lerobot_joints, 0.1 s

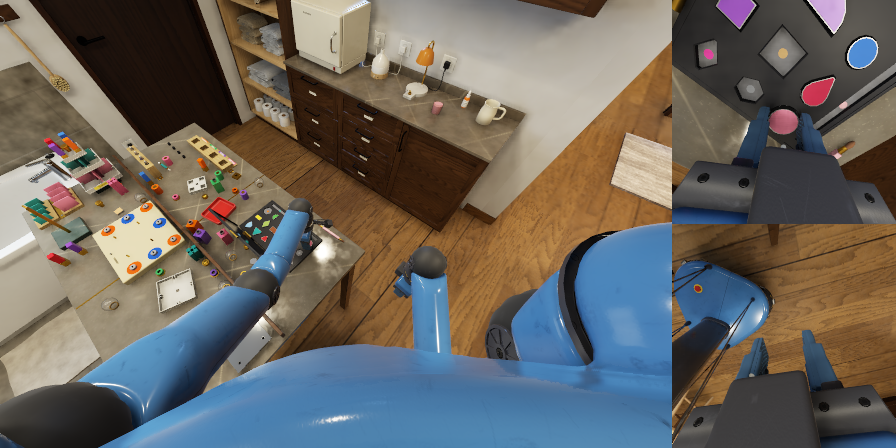R joints 11 -23 135 0 -108 -46, 295 -259 158, 8 -2 -100, 57 -82 6, 42. L joints -22 33 45 0 -77 94, 571 15 29, 0 0 -100, 95 -31 0, 34. Torso joints 828. Base. Camera 99 -13 890, 53 -10 -84, -18 -98 0
{"right_j1.pos": 11.2, "right_j2.pos": -22.8, "right_j3.pos": 135.4, "right_j4.pos": -0.2, "right_j5.pos": -108.1, "right_j6.pos": -46.3, "right_grip.pos": 44, "left_j1.pos": -22.2, "left_j2.pos": 32.8, "left_j3.pos": 44.7, "left_j4.pos": 0.3, "left_j5.pos": -77.5, "left_j6.pos": 94.2, "left_grip.pos": 36, "t1.pos": 827.7, "forward.pos": 0.0, "left.pos": 0.0, "turn_left.pos": 0.0}

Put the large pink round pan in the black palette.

{"right_j1.pos": 11.2, "right_j2.pos": -22.8, "right_j3.pos": 135.4, "right_j4.pos": -0.2, "right_j5.pos": -108.1, "right_j6.pos": -46.3, "right_grip.pos": 44, "left_j1.pos": -22.1, "left_j2.pos": 33.0, "left_j3.pos": 44.2, "left_j4.pos": 0.3, "left_j5.pos": -77.0, "left_j6.pos": 94.1, "left_grip.pos": 32, "t1.pos": 827.7, "forward.pos": 0.2, "left.pos": 0.0, "turn_left.pos": 0.0}
